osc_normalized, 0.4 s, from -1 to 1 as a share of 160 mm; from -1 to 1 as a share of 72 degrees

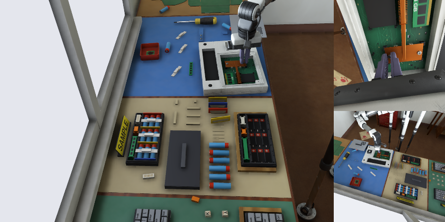R 545 227 803, 0 1 -100, 62 78 1, 8. Base. Camera -135 1232 1679, 56 -46 -69, -69 -72 -8

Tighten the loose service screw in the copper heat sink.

[0.000, 0.000, 0.000, 0.002, -0.004, -0.299, 1.00, 0.000, 0.000, 0.000]
